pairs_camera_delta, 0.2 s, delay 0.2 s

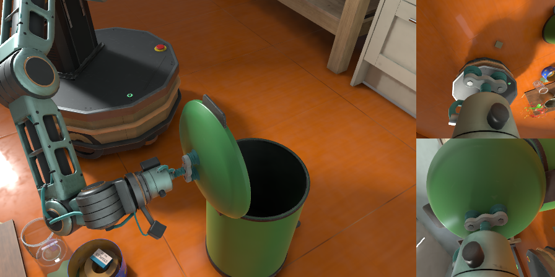R -25 53 694, 87 -34 36, -2 70 71, 0. L 25 -505 1094, 0 70 72, -25 69 -68, 40. Camera 1010, 0 -70 -72

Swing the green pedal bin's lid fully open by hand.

R: position x=-5 y=+1 z=-2 rotation rx=+1.5 ry=+2.3 rz=-2.5 | L: position x=+0 y=-1 z=+0 rotation rx=-0.1 ry=+0.0 rz=-0.1
